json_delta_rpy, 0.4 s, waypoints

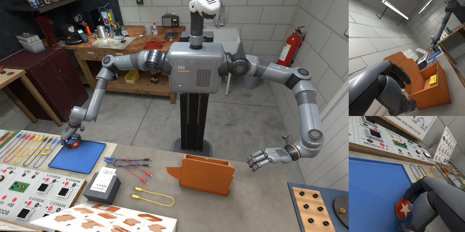R 395 -702 20, 0 0 -100, 59 -81 0, 45, tips 16 14 124, 26 75 125, 6 75 125, -13 40 59. L 488 293 146, 18 -57 -81, -25 76 -59, 35, tips 17 -21 123, 26 -72 124, 6 -73 124, -15 -73 121. Base. Camera 907 23 831, -70 -13 -70, -14 99 -4

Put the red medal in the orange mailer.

{"right": {"position": {"x": -1.9, "y": -1.1, "z": 40.5}, "rotation": {"roll": 0.1, "pitch": 0.3, "yaw": 0.0}, "grip": 0.31, "thumb": {"thumb_x": 1.2, "thumb_y": 16.4, "thumb_z": -2.0}, "index": {"index_x": -0.9, "index_y": -8.6, "index_z": -1.4}, "middle": {"middle_x": 0.0, "middle_y": -8.5, "middle_z": -2.1}, "ring": {"ring_x": -0.1, "ring_y": 2.8, "ring_z": -2.2}}, "left": {"position": {"x": 0.1, "y": -0.3, "z": 0.2}, "thumb": {"thumb_x": 0.1, "thumb_y": 0.1, "thumb_z": 0.0}, "index": {"index_x": 0.0, "index_y": 0.4, "index_z": 0.0}, "middle": {"middle_x": 0.0, "middle_y": -0.2, "middle_z": 0.1}, "ring": {"ring_x": -0.3, "ring_y": -0.7, "ring_z": 0.0}}}
